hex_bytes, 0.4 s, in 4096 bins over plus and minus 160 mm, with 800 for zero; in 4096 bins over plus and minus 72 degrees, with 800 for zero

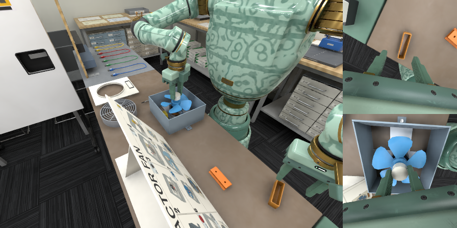R 17 376 541, 0 100 0, 68 0 73, 33. L 313 403 180, 0 100 0, -79 0 62, 56. Base. Camera 491, -1 67 74, 100 1 0

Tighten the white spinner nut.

7FF8008047FF7FE8D8FFC8008008008008008007DC800800800
